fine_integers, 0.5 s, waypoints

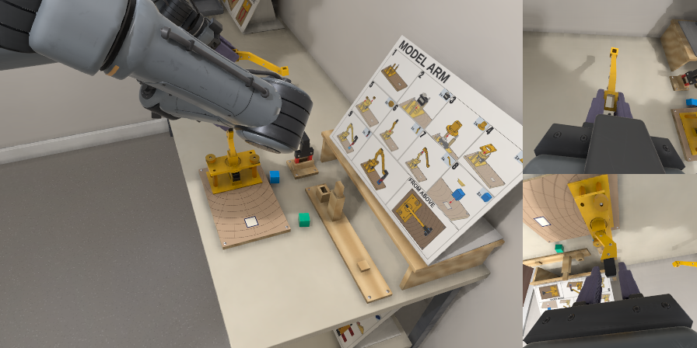R 286 74 204, 65 2 -76, -2 100 1, 32. L 391 391 188, 71 -12 -69, -19 -98 -2, 22. Base. Camera 140 -680 793, 21 67 -71, 95 -30 1
28613,7385,20424,-185,24392,210,3192,39072,39142,18830,28198,-2749,12123,2210,0,0,0

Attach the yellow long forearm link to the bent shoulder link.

27819,1569,23627,-2892,24683,941,3192,37060,32919,22306,27324,-7467,10073,24,2,7,-1
